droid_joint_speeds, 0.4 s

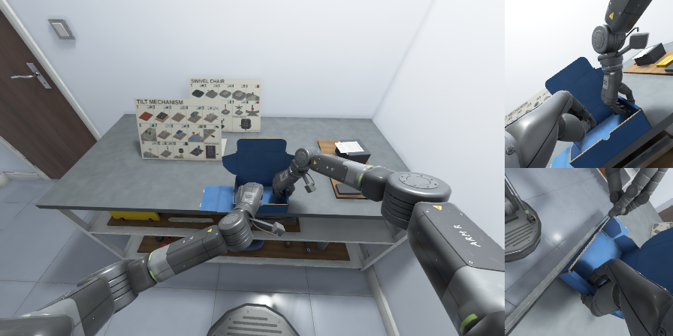R joints 72 17 -97 51 -76 55 108, 553 -102 796, 12 -25 -96, -9 96 -26, 4, tips 16 38 123, 20 57 123, 4 57 124, -13 56 121, -27 59 109. L joints 26 22 -62 111 -23 -65 67, 467 6 888, 48 -14 -86, -86 10 -50, 0, tips 13 -57 116, 20 -48 124, 3 -48 124, -12 -51 122, -28 -53 109. Torso joints 346. Base. Head 4 45. Camera 77 5 1440, 70 4 -72, 6 -100 0

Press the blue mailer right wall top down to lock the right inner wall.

[-0.02, 0.00, 0.02, -0.02, 0.02, -0.03, 0.03, 0.93, -0.010, -0.077, 0.035, -0.001, 0.039, 0.014, -0.001, 0.022, 0.009, -0.002, 0.013, 0.004, 0.000, 0.004, 0.000, 0.00, 0.30, 0.06, 0.11, 0.18, 0.16, 0.03, 0.69, -0.015, 0.099, 0.031, 0.007, -0.088, 0.014, -0.005, -0.066, 0.010, 0.000, -0.045, 0.000, 0.002, -0.049, 0.000, 0.001, 0.000, 0.000, 0.000, 0.00, 0.00]
